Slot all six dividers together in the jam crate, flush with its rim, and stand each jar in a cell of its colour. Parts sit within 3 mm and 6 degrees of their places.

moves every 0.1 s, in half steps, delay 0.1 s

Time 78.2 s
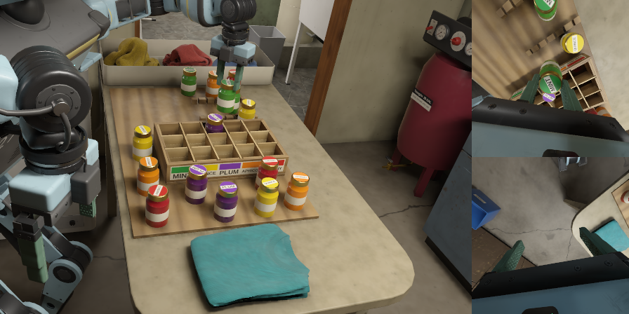C534 R461612354499600500521500598110e394552317 L513635537500600501589500454042e454595585

L459462412e536484478
Re498496501 L455478401e542484474
L455490398e547484466
L454498399e553486460
L454498399498502501500e558488452
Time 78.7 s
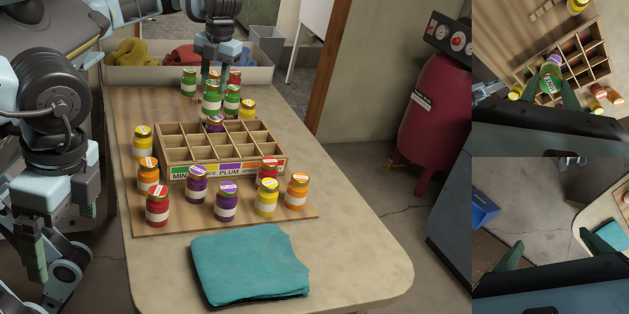C534 R461612354499600500521500598110e394551317 L502627512500600501589500454042e464590578

L455502398e559484444
L455512398e561484439
L457524404
L462534416
L473540446
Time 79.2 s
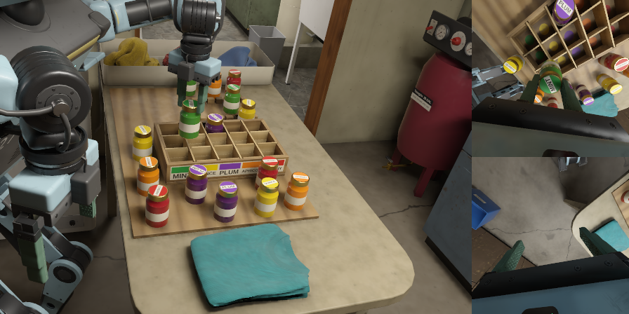C534 R461612354499600500521500598110e393552317 L491631485500600500588500453042e481587563

L489538474
L496524493
hold
hold
hold
L502520499
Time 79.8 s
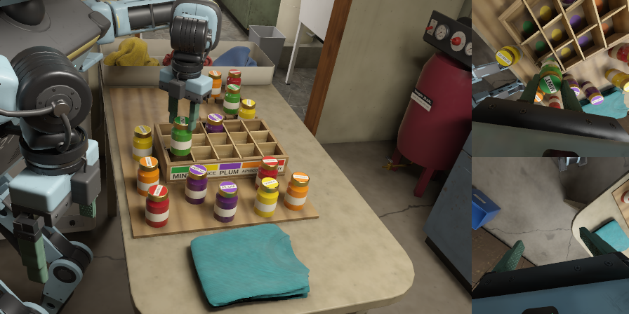C534 R461612354499600500521500598110e393552317 L488638480500600500588500453042e486590557

L502542499500498500500
L500554500
L500556500e500522500
L500548500e499516503
L500534500
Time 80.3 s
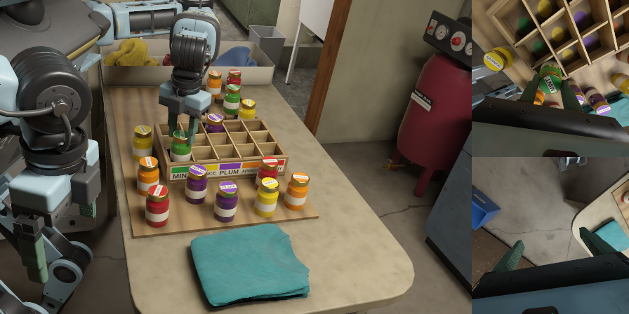C534 R461612354499600500521500598110e393552317 L488647479500600500589500454042e486595557

L500520500
L500510500500500500510
L500502500500500500509
hold
hold
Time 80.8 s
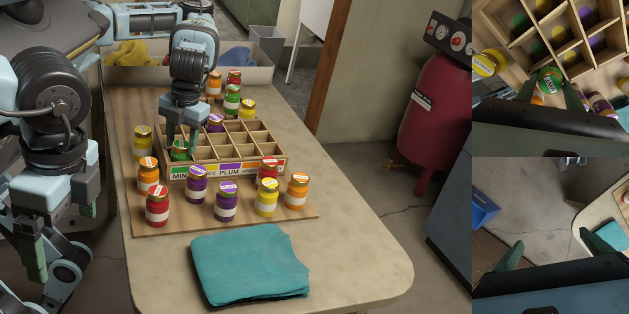C534 R461612354499600500521500598110e393551317 L488654479500600500589500454051e486597557

hold
hold
L500482500
L500464500500500500507
L503462493
L509472480
